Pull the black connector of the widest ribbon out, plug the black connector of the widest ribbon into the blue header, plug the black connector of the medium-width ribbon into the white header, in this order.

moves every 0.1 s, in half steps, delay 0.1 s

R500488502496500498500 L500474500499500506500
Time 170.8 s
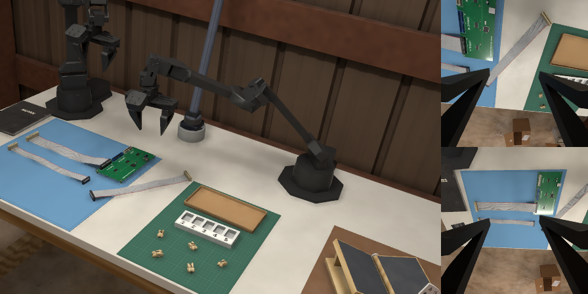C530 R424648607499600502592501461066 L473677567502600500592498460066

R504500498500492500500 L520468494
R509520491504478502500 L553456487
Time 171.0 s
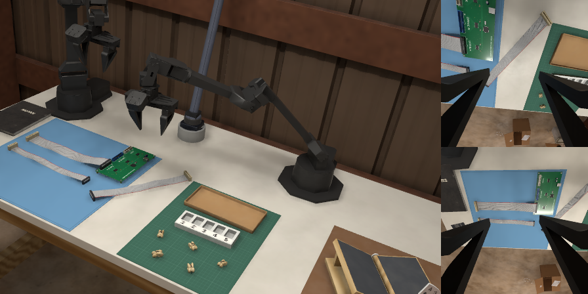C530 R424648607499600502592501461066 L474677567502600501592498460066

R514540483510466503500 L587442480
R518550478513460505500 L610426470
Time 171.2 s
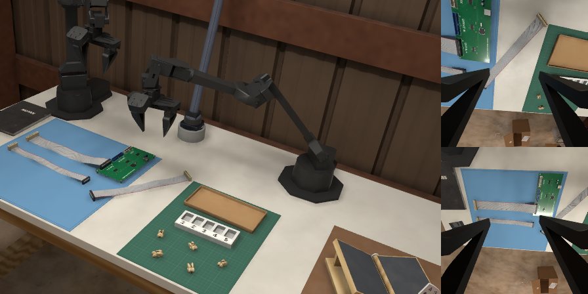C530 R425650607498600503594503467066 L477677567504600501591497459066

R518552476513458505500 L621428465
R520546476510456503500 L623432466
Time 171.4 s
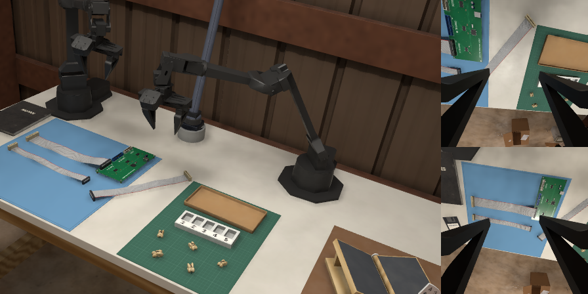C530 R426655605496600507597505478066 L486673565503600501591498460066

R522544474510456503500 L624434468
R522544474510456503500 L624436470
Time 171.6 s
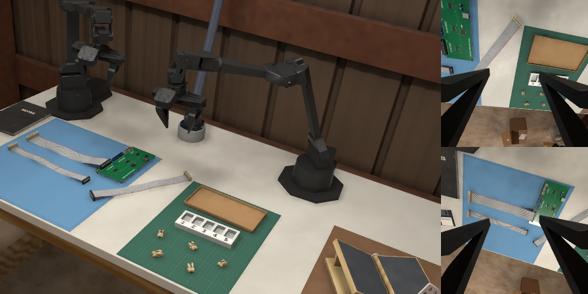C530 R427659603494599511599507490066 L495669562503600501592498460066

R521544472510456503500 L624436468
R521544472508456503500 L624438468
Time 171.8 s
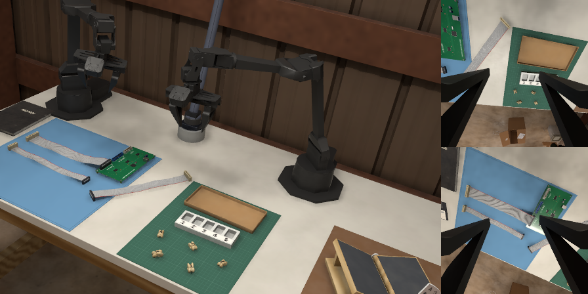C530 R429664601491599515600508503066 L505666560502600501591498460066

R520544472508456503500 L624440468
R521544472508456503500 L626444470
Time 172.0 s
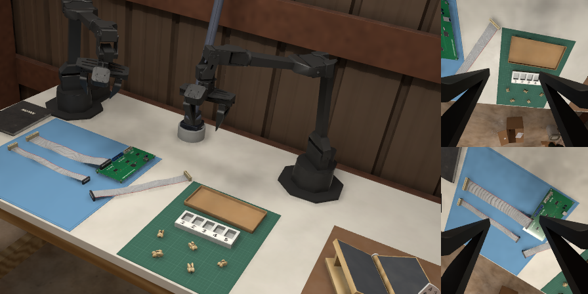C530 R429667599489598517599509512066 L511663558502600501591499460066

R521542472511456505500 L626444472
R521542470511456505500 L626446472
